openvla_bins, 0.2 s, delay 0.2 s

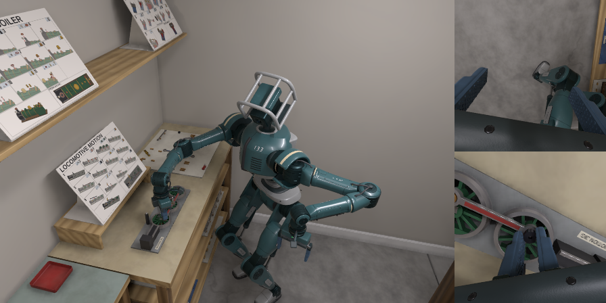R -289 293 1476, -2 84 54, 46 49 -74, 17. L 274 420 1350, -3 84 54, -85 -30 44, 110. Base. Camera 1107, 2 -84 -54

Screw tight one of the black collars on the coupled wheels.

128 128 128 126 196 172 25 128 128 128 128 128 128 255 128 128 128
